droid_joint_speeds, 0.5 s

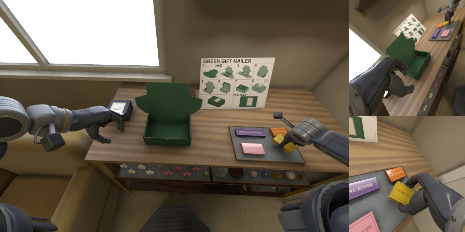R joints 90 84 -114 95 41 -59 89, 403 -546 65, 0 0 -100, 47 -88 0, 50, tips 16 13 124, 23 78 125, 6 78 125, -10 41 58, -21 40 53. L joints 82 70 -67 128 93 -75 4, 363 179 267, 1 -19 -98, -76 63 -13, 36, tips 16 -21 125, 24 -72 126, 6 -72 125, -10 -40 66, -21 -39 59. Torso joints 571. Base. Head -3 50. Camera 109 -5 648, 64 -3 -77, -5 -100 0

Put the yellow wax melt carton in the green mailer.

[-0.26, 0.04, 0.07, 0.44, -0.06, -0.34, 0.22, 0.63, 0.000, 0.000, 0.000, 0.000, 0.000, 0.000, 0.000, 0.000, 0.000, -0.001, 0.001, -0.002, -0.001, 0.002, -0.003, 0.00, 0.01, 0.01, 0.00, 0.01, 0.00, 0.00, 0.62, 0.000, 0.000, 0.000, 0.000, 0.000, 0.000, 0.000, 0.000, 0.000, 0.000, 0.000, 0.000, 0.000, 0.000, 0.000, -0.002, 0.000, 0.000, 0.000, 0.00, 0.00]
